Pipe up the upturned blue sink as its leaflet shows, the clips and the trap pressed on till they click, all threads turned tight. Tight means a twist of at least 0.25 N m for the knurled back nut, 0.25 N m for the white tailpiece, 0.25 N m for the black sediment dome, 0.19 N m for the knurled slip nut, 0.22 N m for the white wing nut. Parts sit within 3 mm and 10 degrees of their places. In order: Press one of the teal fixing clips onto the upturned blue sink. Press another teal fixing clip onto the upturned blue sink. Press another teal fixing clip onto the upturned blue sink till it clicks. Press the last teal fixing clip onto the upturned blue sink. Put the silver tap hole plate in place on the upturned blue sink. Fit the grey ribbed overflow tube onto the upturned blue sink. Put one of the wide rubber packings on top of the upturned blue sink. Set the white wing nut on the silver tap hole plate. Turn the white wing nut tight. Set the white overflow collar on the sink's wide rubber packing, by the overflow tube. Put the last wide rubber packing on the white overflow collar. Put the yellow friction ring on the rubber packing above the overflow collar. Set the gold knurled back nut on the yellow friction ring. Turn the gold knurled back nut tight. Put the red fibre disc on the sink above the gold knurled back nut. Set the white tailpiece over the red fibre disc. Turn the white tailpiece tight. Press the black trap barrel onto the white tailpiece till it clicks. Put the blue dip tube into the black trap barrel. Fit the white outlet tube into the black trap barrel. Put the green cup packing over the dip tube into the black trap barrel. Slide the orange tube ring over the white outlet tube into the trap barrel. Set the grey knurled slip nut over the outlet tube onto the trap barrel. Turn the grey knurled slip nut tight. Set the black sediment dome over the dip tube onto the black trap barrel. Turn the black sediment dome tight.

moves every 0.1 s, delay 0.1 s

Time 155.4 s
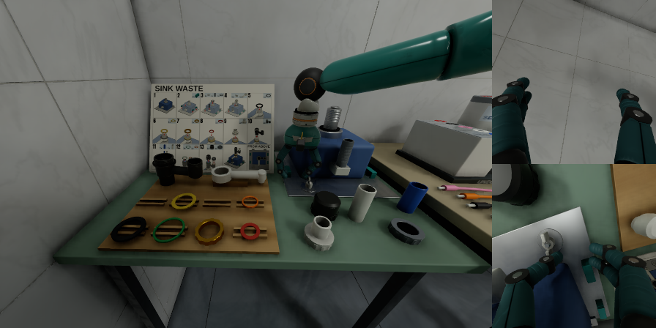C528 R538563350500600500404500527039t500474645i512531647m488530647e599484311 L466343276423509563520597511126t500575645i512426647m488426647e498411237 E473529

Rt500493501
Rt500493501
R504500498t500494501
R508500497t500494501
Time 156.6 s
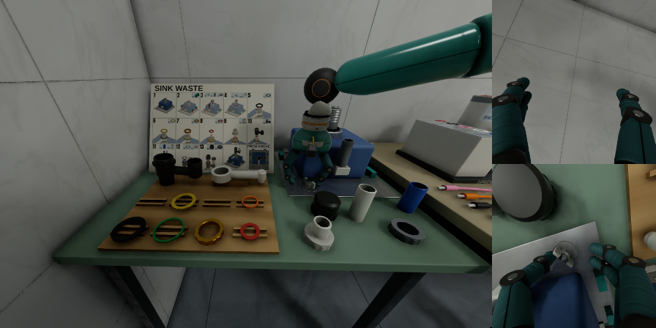C528 R541563342500600500404500527050t500463646i512531647m488530647e604483308 L466343276423509563520597511126t500575645i512426647m488426647e498411237 E473529

R487500497t500503499
R486500500t500505499
R487499505t500506499
R489499508t500507499
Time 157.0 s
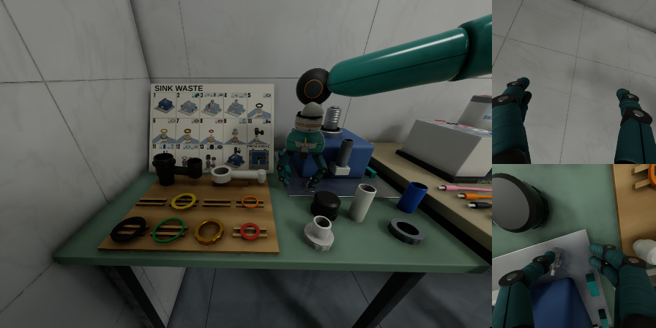C528 R536564342500600499404500527050t500463646i512531647m488530647e600485309 L466343276423509563520597511126t500575645i512426647m488426647e498411237 E473529

R492499511t500507499
R495499514t500508499
R500499516t500508499
R504500514
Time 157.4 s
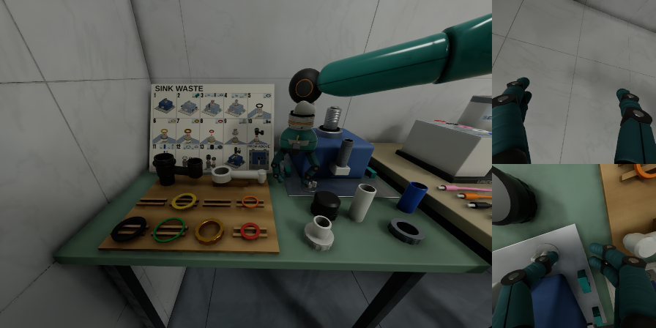C528 R534564346500600499404500527043t500470645i512531647m488530647e597486311 L466343276423509563520597511126t500575645i512426647m488426647e498411238 E473529

R508500511
R510500508
R513500504t500498500
R513500501t500496501
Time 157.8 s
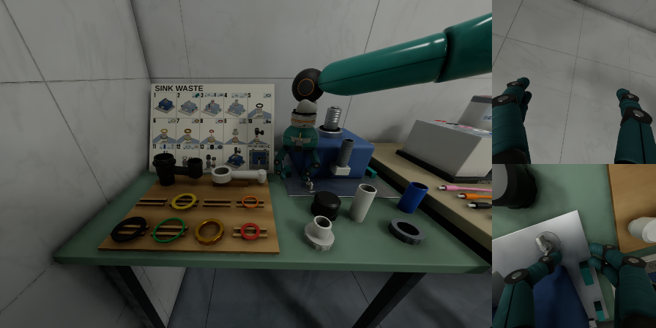C528 R538563350500600500404500527039t500474644i512531647m488530647e599485310 L466343276423509563520597511126t500575645i512426647m488426647e498411237 E473529

R512501496t500495501
R510501492t500494501
R508501489t500493501
R504501487t500492501
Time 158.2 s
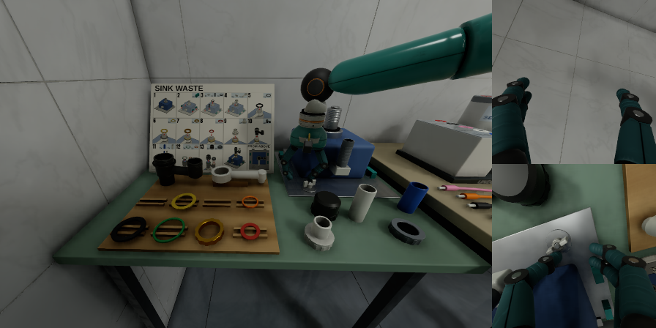C528 R542563347500600500404499527041t500473645i512531647m488530647e603483308 L466343276423509563520597511126t500575645i512426647m488426647e498411237 E473529

R500501487t500492501
R496501486t500493501
R493501488
R490501491
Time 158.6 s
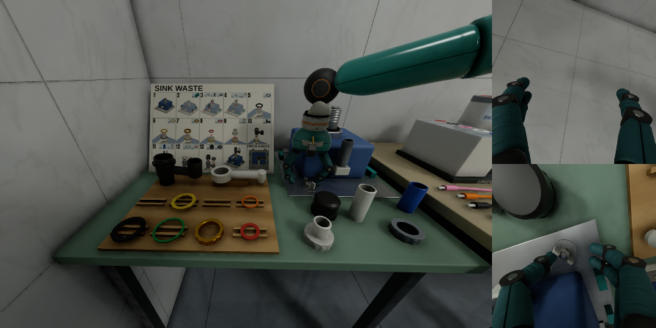C528 R541564343500600500404500527050t500464646i512531647m488530647e604483308 L466343276423509563520597511126t500575645i512426647m488426647e498411237 E473529

R487500495t500501500
R486500498t500503500
R487500503t500505500
R487500507t500506500
